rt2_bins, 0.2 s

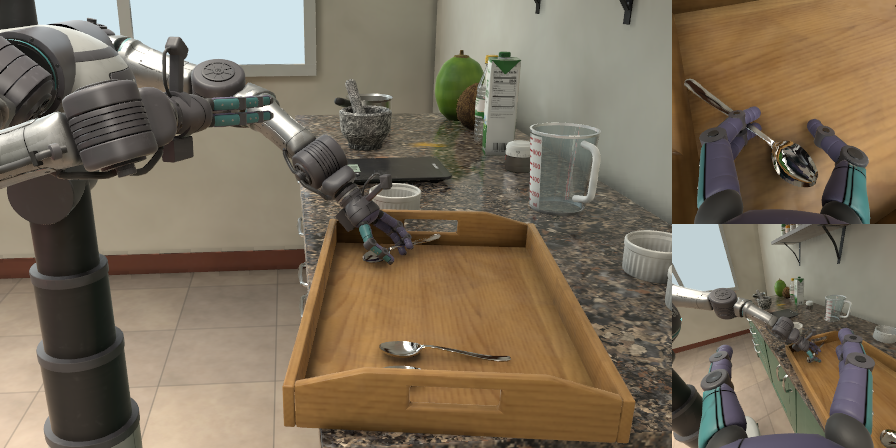R 280 -287 267, 44 89 -7, 90 -44 2, 83, tips 0 -50 96, 8 49 97, -8 49 97. L 496 -112 26, 61 -43 -67, -58 -82 0, 38, tips 0 25 96, 8 -24 97, -8 -24 97. Camera 348 -990 387, 7 94 -34, 100 -7 -1

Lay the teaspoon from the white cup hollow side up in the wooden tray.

0 128 128 128 128 128 128 0 128 128 128 128 128 128 128 128 128 126 130 136 128 128 128 138 128 128 128 128 128 128 128 128 128
